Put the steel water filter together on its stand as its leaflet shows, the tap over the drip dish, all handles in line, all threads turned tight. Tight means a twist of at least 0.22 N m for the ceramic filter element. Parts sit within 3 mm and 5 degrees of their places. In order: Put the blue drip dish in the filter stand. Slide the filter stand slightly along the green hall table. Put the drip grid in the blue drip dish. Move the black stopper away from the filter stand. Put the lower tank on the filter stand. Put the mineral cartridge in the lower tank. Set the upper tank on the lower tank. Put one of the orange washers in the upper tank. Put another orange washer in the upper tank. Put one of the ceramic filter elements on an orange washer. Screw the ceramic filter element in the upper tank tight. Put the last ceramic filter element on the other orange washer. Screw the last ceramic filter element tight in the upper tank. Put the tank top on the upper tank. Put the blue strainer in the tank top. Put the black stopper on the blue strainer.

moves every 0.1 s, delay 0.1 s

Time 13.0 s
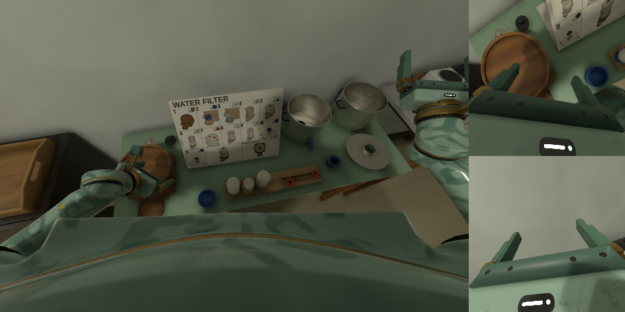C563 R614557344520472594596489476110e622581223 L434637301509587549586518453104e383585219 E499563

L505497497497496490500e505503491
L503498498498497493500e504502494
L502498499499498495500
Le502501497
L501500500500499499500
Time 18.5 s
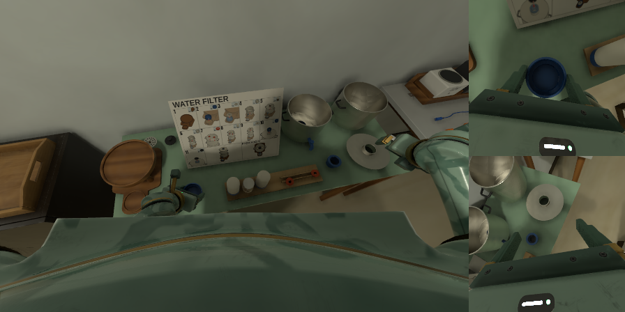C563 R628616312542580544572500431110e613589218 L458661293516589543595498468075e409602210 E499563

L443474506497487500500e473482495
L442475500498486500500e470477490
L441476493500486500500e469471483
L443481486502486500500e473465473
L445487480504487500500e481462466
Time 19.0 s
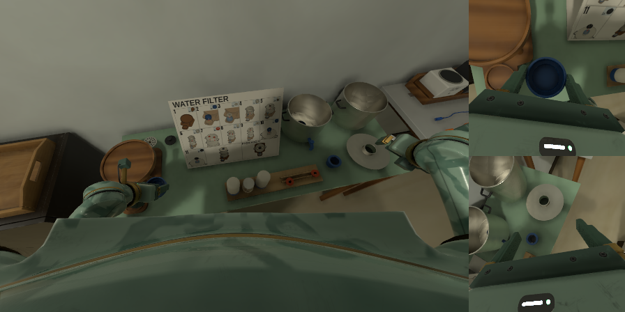C563 R628616312542580543572500431110e613589218 L427647292506590543600497493075e393590206 E499563

L451498476505488501500e494467464
L458511476504489502500e505478467
L465526483504491502500e511493479
L472536492503493502500e513507491
L480538498502496502500e513515501
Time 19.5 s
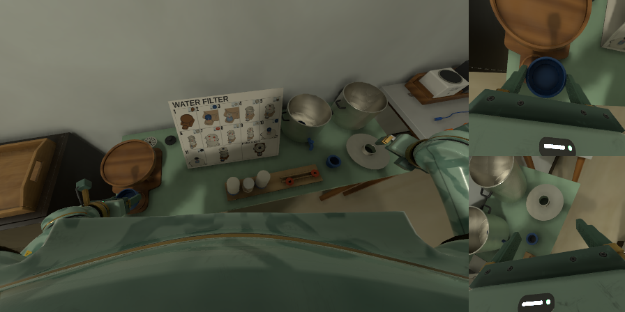C563 R628616312542580544572500431110e613589218 L404653282496587550599498512075e390577191 E499563

L487534501501497502500
L493525502
L496515501
L498507500
hold
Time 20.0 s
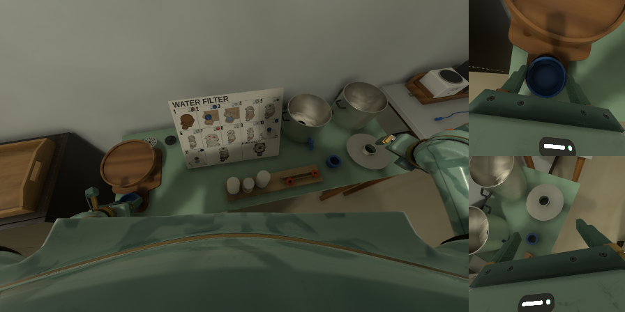C563 R628616312542580543572500431110e613589218 L399667282492586550599500516075e395583193 E499563

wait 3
L500500501
L500501503
L500502504
L501502504
L501502504
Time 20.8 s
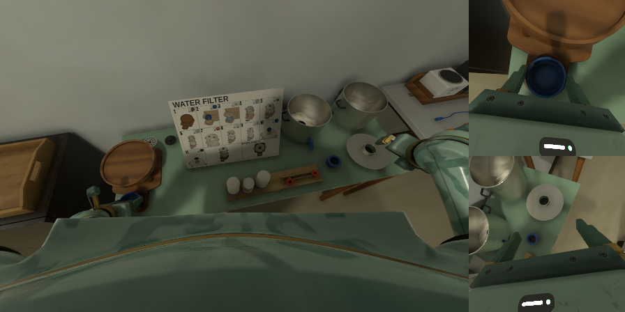C563 R628616312542580543572500431110e613589218 L399667284492586550599500516075e395584194 E499563

L501502504
L500502504
L500503503
L500504502
L500504501
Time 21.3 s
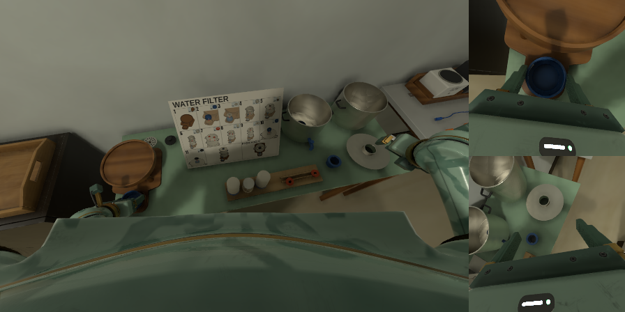C563 R628616312542580543572500431110e613589218 L399669286492586550599500515075e395586196 E499563

L500504500
L500505500
L500504500
hold
L500500500
hold
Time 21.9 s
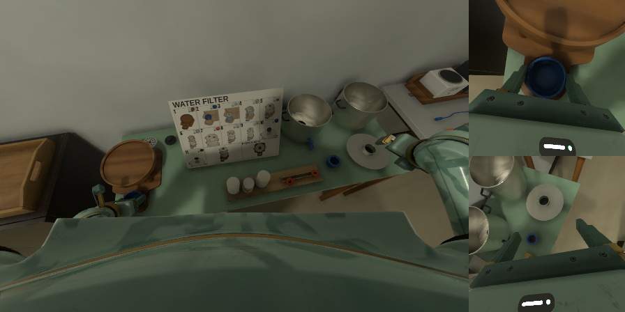C563 R628616312542580544572500431110e613589218 L399671286492586550599500515075e395587197 E499563

hold
hold
hold
hold
L500500500500500500535
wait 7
L500501499
L500503500
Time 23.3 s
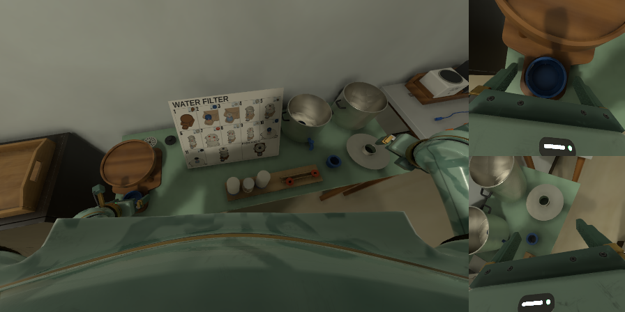C563 R628616312542580543572500431110e613589218 L399671286492586550599500516110e395587197 E499563

L500504500
L500504500
L500505500
L500505500
L500505500
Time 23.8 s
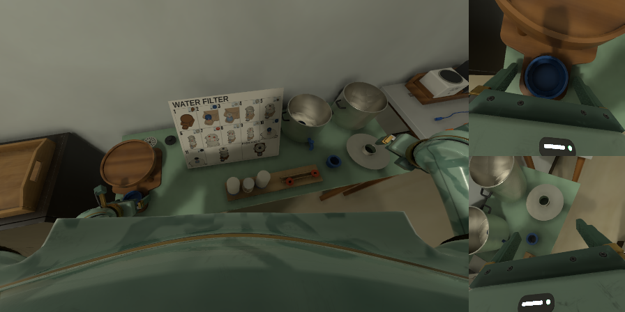C563 R628616312542580543572500431110e613589218 L399673286492586550599500515110e396588197 E499563

L500504500
L500503500
hold
hold
hold
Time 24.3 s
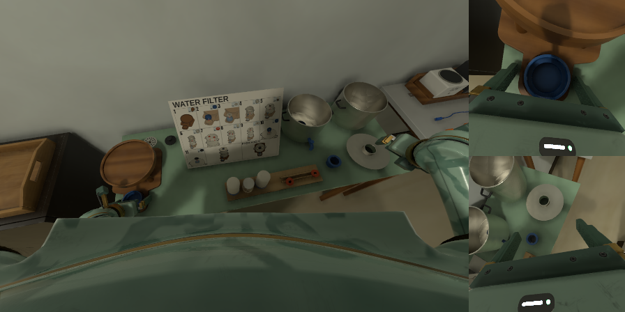C563 R628616312542580543572500431110e613589218 L399675286492586550599500515110e396589198 E499563

L500500499500500500460
L500500499500500500460
L500500500500500500460
L500500500500500500490
L500500500500500500490
L500500500500500500490
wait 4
L503500498
L507500495
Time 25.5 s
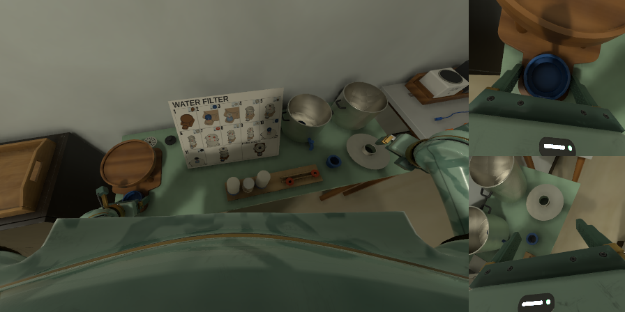C563 R628616312542580543572500431110e613589218 L399675286492586551599500516094e396589198 E499563

L511500492
L514500490
L514500491
L513500491
L512500492
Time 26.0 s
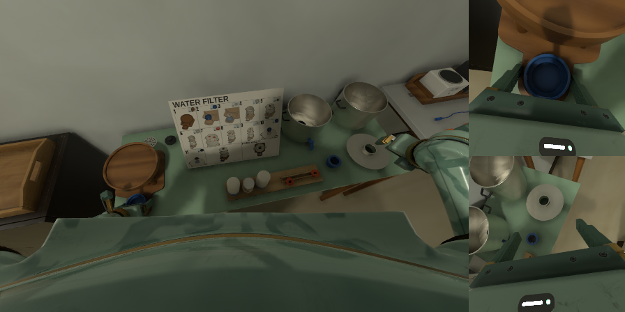C563 R628616312542580543572500431110e613589218 L404675282491586551598500517094e401589194 E499563

L511500493
L507500496
L504500498499502500516
hold
hold
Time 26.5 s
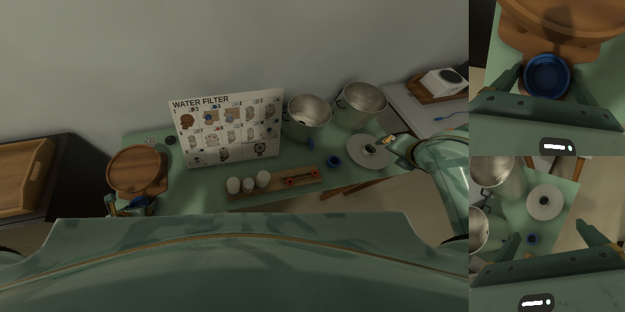C563 R628616312542580543572500431110e613589218 L408675280491586550599500516110e404590192 E499563

hold
hold
hold
L500492500
L500482500e498494494
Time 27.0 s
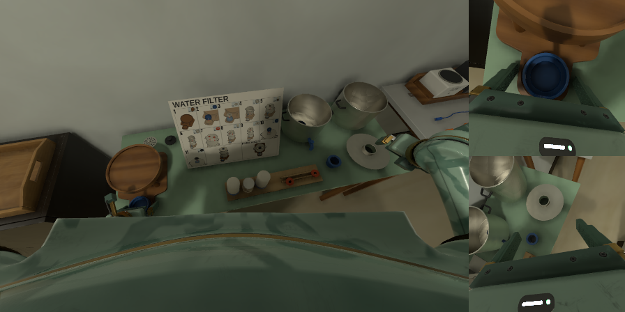C563 R628616312542580543572500431110e613589218 L408675280492586550599500515110e403589192 E499563

L497469503e493490493
L494459507499499500500e484485497
L490452512499499499500e475482503
L486452517499500499490e472482509
L482463526500500500500e474490518
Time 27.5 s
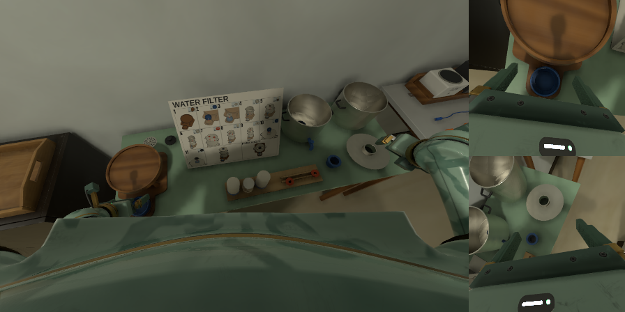C563 R628616312542580543572500431110e613589218 L404655284492587549599500516109e396582190 E499563

L478475536502498500483e479499527
L474485547504497500500e484508535
L473490555505496500482e487512541
L477493560506496499500e491514546
L482494562505497498483e495515549
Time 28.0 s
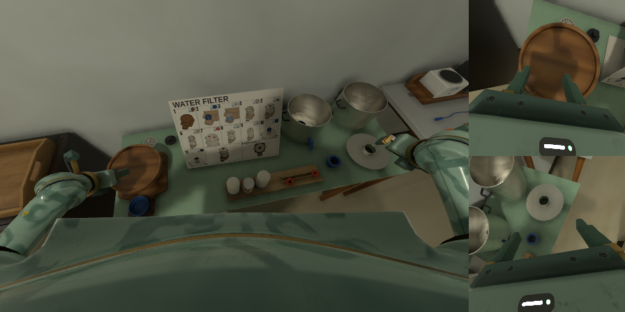C563 R628616312542580543572500431110e613589218 L392645307490584554598498521064e386583206 E499563

L490495562502496497500e500516555
L497498562499495496497e506517560
L502507559494494495500e515517566
L507517553489494495500e524515571
L513528543485493497500e532511570
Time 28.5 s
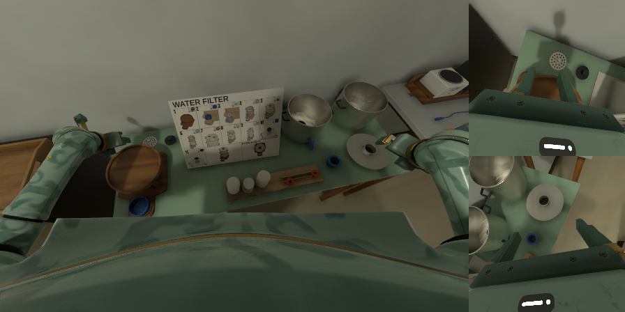C563 R628615312542580543572500431110e613589218 L389646340491586550595493530044e387591237 E499563

L517537533482493498500e537506566
L518537522484494499500e536501556
L516533515487496500500
L511524508491497500500
L506515505495499499500
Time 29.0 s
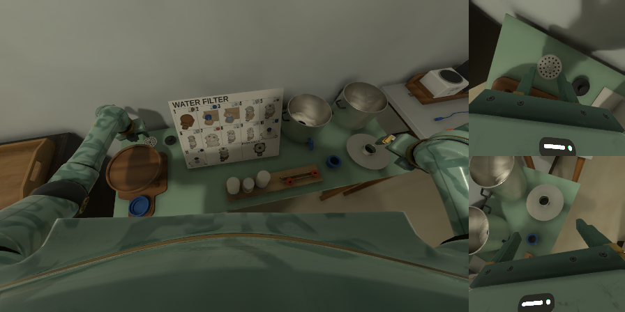C563 R628616312542580543572500431110e613589218 L396664354490597524592499540044e404593269 E499563

L503507502498500499500
hold
hold
hold
hold
L500506502499500500500
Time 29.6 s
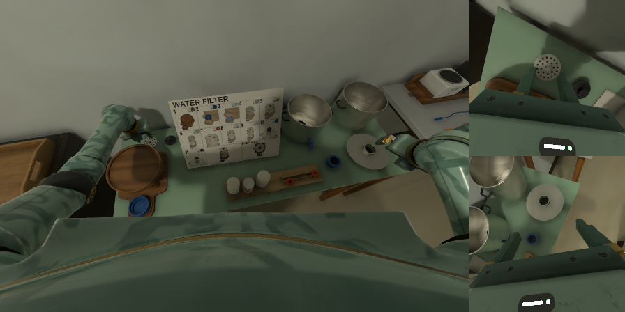C563 R628616312542580543572500431110e613589218 L397666355491597521591500541044e408592274 E499563

L500512504498500499500
L500517505
L500519503499500500500
L500515501
L500509500500501500460
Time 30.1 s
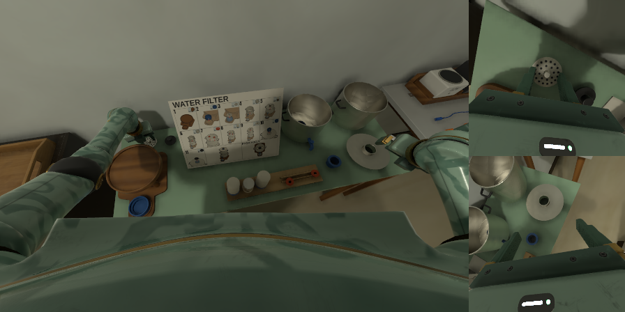C563 R628616312542580543572500431110e613589218 L397674356492598518591500540044e412589281 E499563

L499504500500500500460
L500502500500499500460
hold
hold
hold
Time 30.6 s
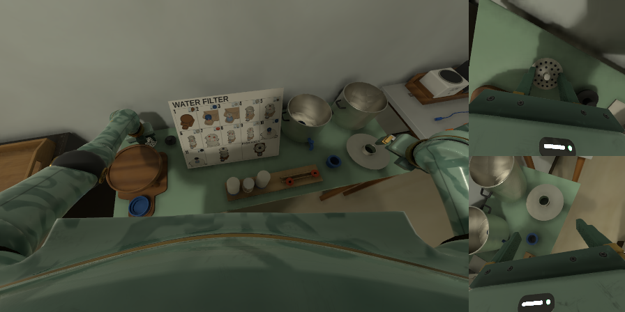C563 R628616312542580543572500431110e613589218 L397676356492598518591500541044e415587284 E499563

L500499499500500500467
hold
hold
hold
L500492500
L500483499
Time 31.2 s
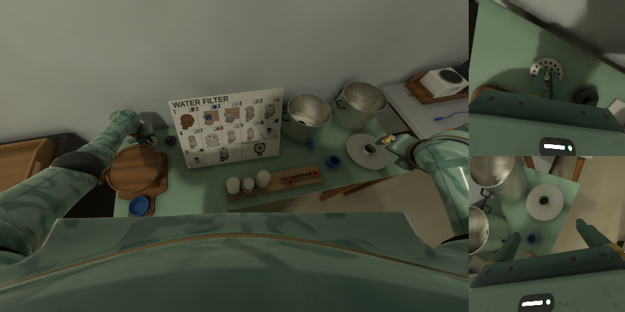C563 R628616312542580543572500431110e613589218 L398676356492598518591500541011e414587284 E499563

L500471495
L501461493
L501454491
L502453488
L503460481
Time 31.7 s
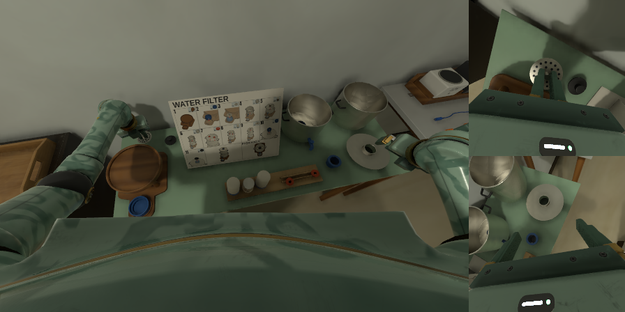C563 R628616312542580543572500431110e613589218 L398659354492598519591500541011e406592273 E499563

L504470472
L505482458e486510462
L507490446e485510451
L508496439e484507445
L509500437e485502444
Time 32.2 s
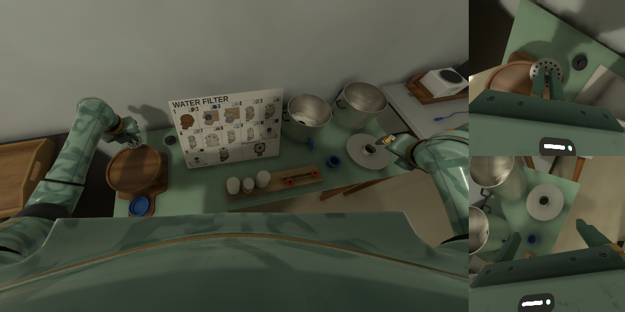C563 R628616312542580543572500431110e613589218 L400645336492598519591500541011e397596254 E499563

L510502436e487497443
L510502436e489492443
L509502436498501500500e492489442
L509504437e496486442
L509508440499500500500e500484444
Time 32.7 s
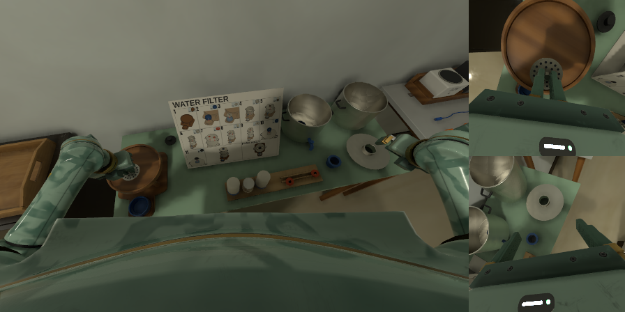C563 R628616312542580544572500431110e613589218 L405645302492598519591500541011e391594222 E499563

L508512446e505484449
L506520459e509489462
L503528473e511495476
L501534486e511503489
L500534495e510507498
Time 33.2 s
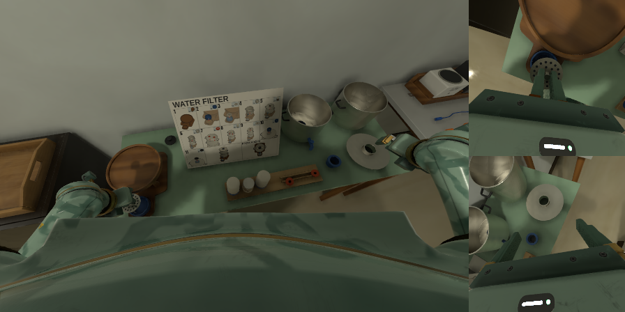C563 R628616312542580544572500431110e613589218 L409653278492598518591500541011e394587200 E499563

L500526499e507506501
L500515499e504504501
L500507499e502502500
hold
hold
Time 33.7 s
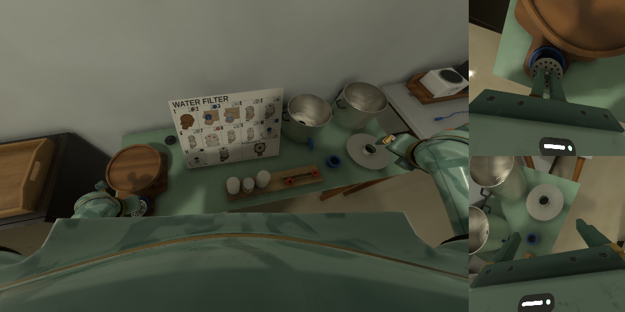C563 R628616312542580543572500431110e613589218 L409665276492598518591500541011e397590199 E499563

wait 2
L500500501
L499501503
L497502504
L497502505
L497502505
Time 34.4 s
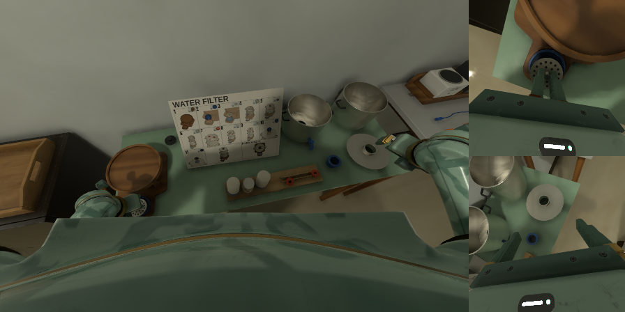C563 R628616312542580543572500431110e613589218 L408666277492598518591500541011e397590200 E499563

L498502505
L499502503
L499504501
L499505500
L500505500
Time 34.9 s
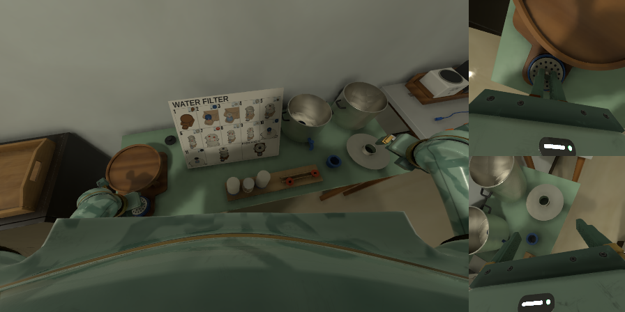C563 R628616312542580543572500431110e613589218 L407668279492598518591500541011e397591202 E499563

L500505501
L500505500
L500504500
L500502500
hold
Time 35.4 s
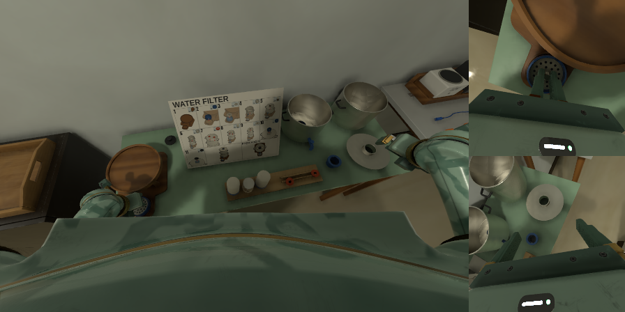C563 R628616312542580544572500431110e613589218 L407670279492598518591500541011e397592203 E499563

hold
L500501500500500500522
L500500500
hold
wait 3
L500492500
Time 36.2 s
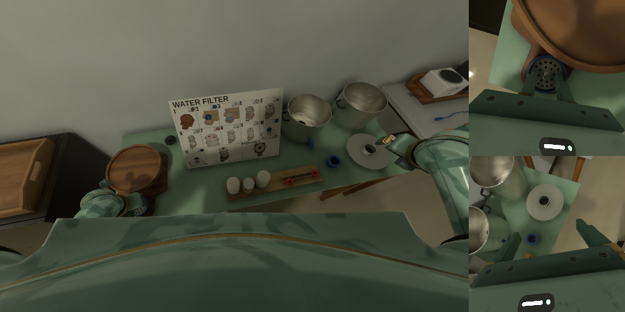C563 R628616312542580543572500431110e613589218 L407670279492598518591500541033e397592203 E499563

L501484501e499497496
L502472506503501502500e499496495
L503463512506502504500e498496497
L504461520509504506500e498499501
L505464529511505507505e500504507
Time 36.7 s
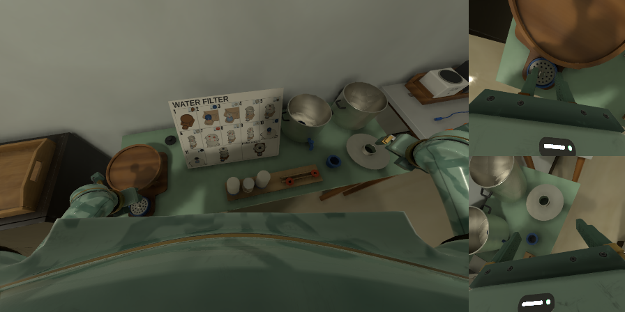C563 R628616312542580544572500431110e613589218 L408657283488596524592501539033e396590202 E499563

L506469544514507508500e502511518
L508475557516508508505e503515529
L511480564514510506500e503517540
L514484567511512504506e502515548
L515489567506512502500e502513557
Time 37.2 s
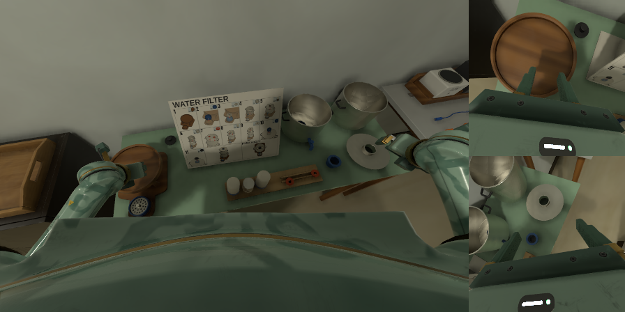C563 R628616312542580543572500431110e613589218 L412643311483586549597505525050e397596214 E499563

L515492566500512500500e504508564
L514499565494513498500e508503569
L514507562490513496500e512498571
L513522553489511496500e516496563
L510534542489509497503e519494552
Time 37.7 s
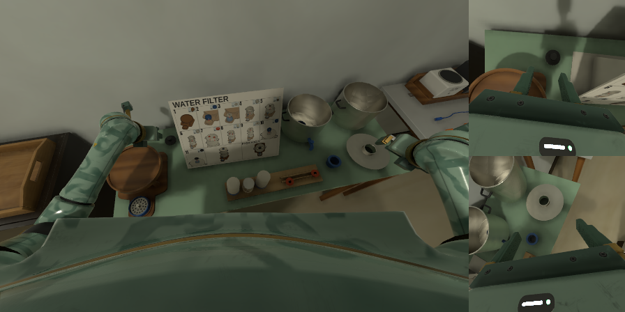C563 R628616312542580543572500431110e613589218 L420643345495589545600504503049e401600248 E499563

L507539527492507497500e519495537
L505538516495504498500
L503529507498502499500
L502518503
L501509501
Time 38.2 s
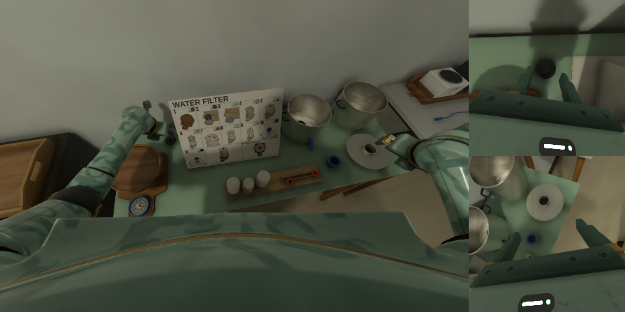C563 R628616312542580543572500431110e613589218 L423661356502594534600500493052e410598267 E499563

L500503500500500500500
hold
hold
hold
L500505503
L500511506
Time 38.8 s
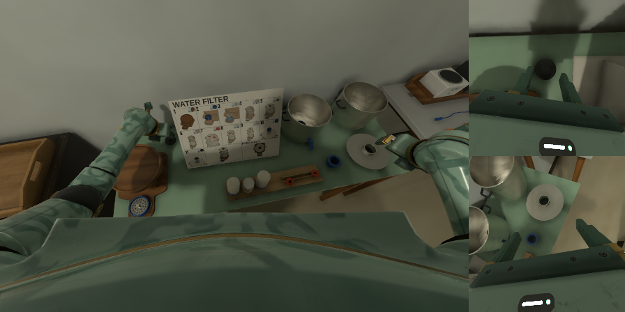C563 R628616312542580543572500431110e613589218 L423663356502594534600500493052e411598267 E499563

L500517506
L499519503
L500516501500501500500
L500509500500501500460
L499504500500500500460
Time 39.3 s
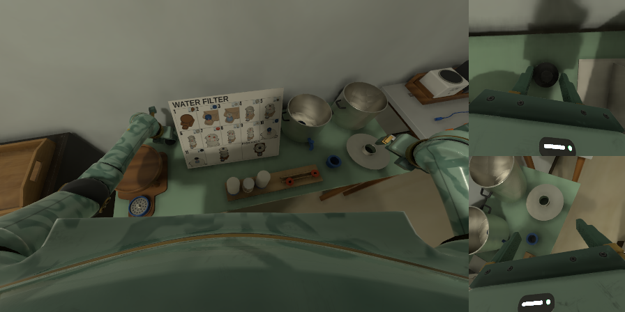C563 R628616312542580543572500431110e613589218 L424672359503594534600500492052e414597271 E499563

L499501500500499500460
L500500500500499500478
hold
hold
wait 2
L500492499
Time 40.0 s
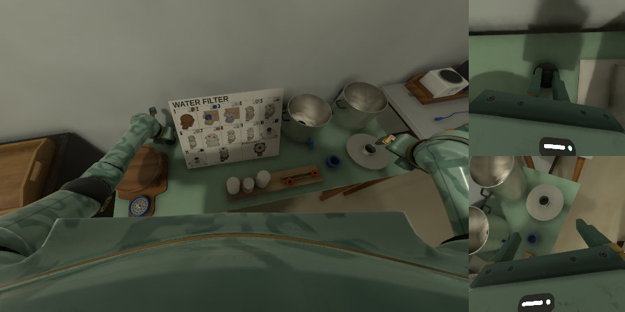C563 R628616312542580543572500431110e613589218 L423672359502594534600500493021e415597272 E499563

L499482499
L498470499
L498461497
L499456493e487500490
L501455489e488500489
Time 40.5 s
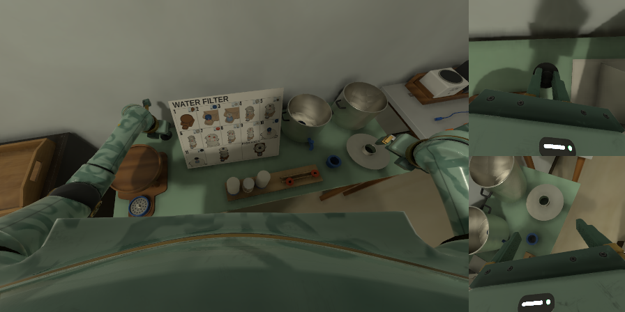C563 R628616312542580543572500431110e613589218 L423658357502594534600500493021e410597269 E499563

L504456480499502500500e486501484
L508460469499503500500
L513472456499503500500
L517486447499504499500
L522500442499504499500e491507456
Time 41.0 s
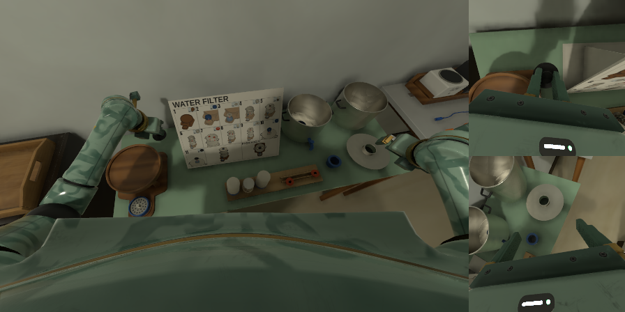C563 R628616312542580543572500431110e613589218 L427639342503594535599501490021e402598257 E499563

L526511442499504500500e498508455
L531519446499504500500e503508458
L534525450499504500500e507508461
L535532455500504500500e512508465
L536536459500504500500e515507469
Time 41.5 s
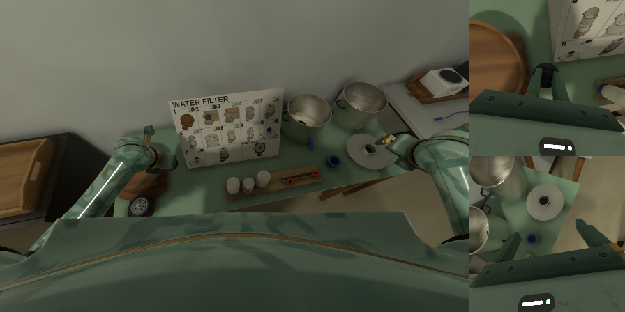C563 R628616312542580543572500431110e613589218 L442647313506594534598500482021e401601235 E499563

L538537464500503499500e518507475
L537536469500503499500e520507481
L533531475500503500500
L526524480500502500500
L518516486
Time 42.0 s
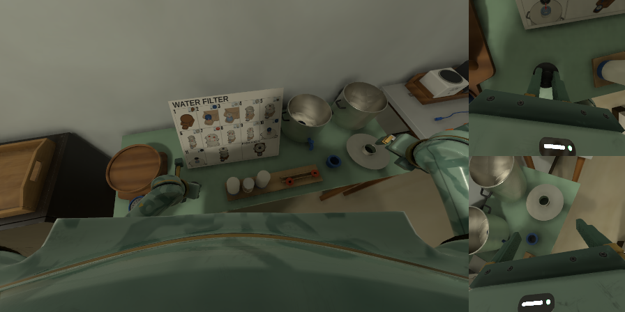C563 R628616312542580543572500431110e613589218 L461665296508594533597500477021e410605223 E499563

L511510492500501499500
L505504496
L501501499
hold
hold
hold
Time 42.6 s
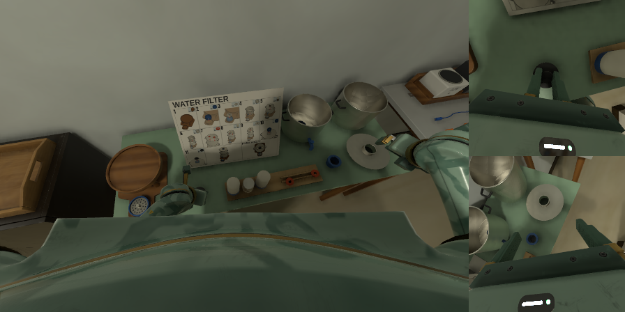C563 R628616312542580543572500431110e613589218 L465669293509594533597499476021e413606221 E499563

L500501500
L500503500
L500505500
L500505500
L500505500
L500505500
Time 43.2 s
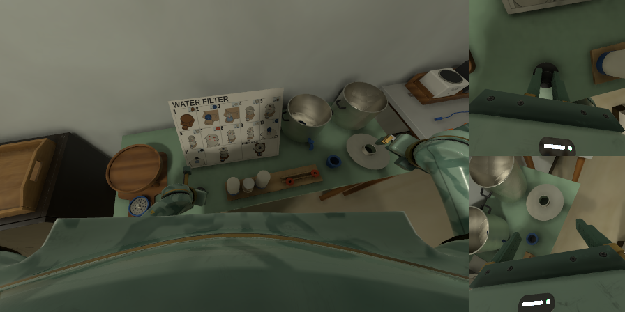C563 R628616312542580543572500431110e613589218 L465671293509594533597500476021e413606221 E499563

L500505500
L500500500
hold
hold
hold
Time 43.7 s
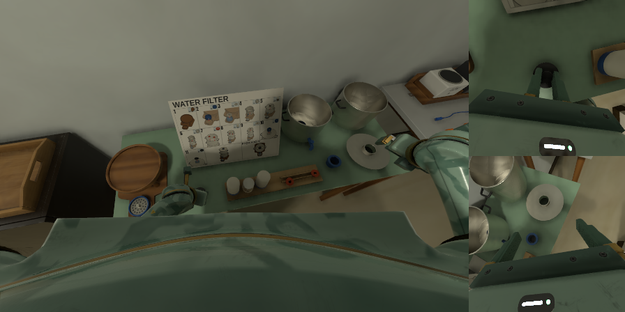C563 R628616312542580543572500431110e613589218 L465672293509594533597500476021e413606222 E499563

hold
hold
L500500500500500500523
hold
hold
hold
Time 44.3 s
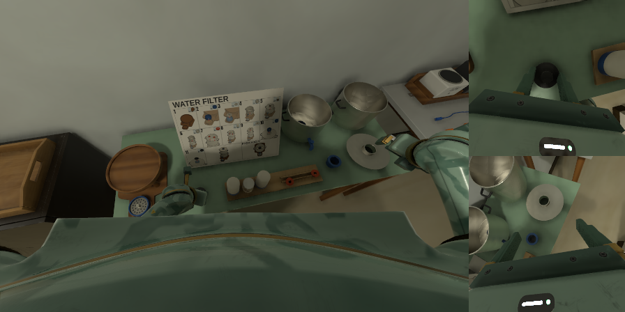C563 R628616312542580543572500431110e613589218 L465672294509594533597500476044e413606222 E499563

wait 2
L500493500
L501485502500500499500
L501476510501503494500
L502470518501507488500
L502465523498512484500e471489526
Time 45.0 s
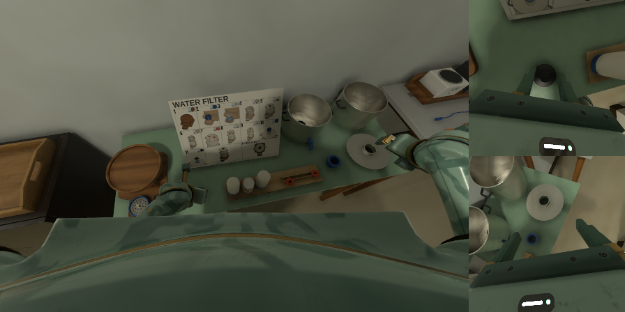C563 R627616312542580544572500431110e613589218 L465666295513593534597496474044e411606223 E499563

L503461525495513485500
L508458525490507492500
L513460523485498501500
L517467519487488508500
L517474516492481513500
